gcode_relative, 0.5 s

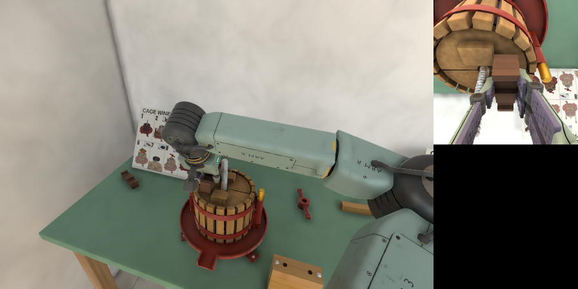R 670 183 242, 50 0 -86, 1 100 0, 29. Base. Camera 242 27 615, 82 26 -51, 30 -95 0

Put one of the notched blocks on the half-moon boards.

G91 G1 X0.3 Y-0.3 Z-10.4 A0.0 B0.0 C0.0 S0.0
